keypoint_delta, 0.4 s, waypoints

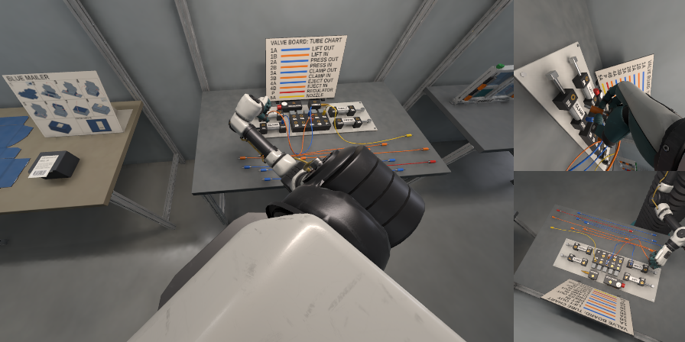R 52 569 615, 58 80 14, -20 -3 98, 2, tips 18 34 106, 18 58 107, 7 45 63, -10 43 56, -22 42 51. Base. Head -45 60. Camera 695, 0 87 50, 100 0 0

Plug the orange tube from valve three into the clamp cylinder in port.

R485552528537464518537465509t501511494i502490494m500500501r500500499l501499500 B500500500
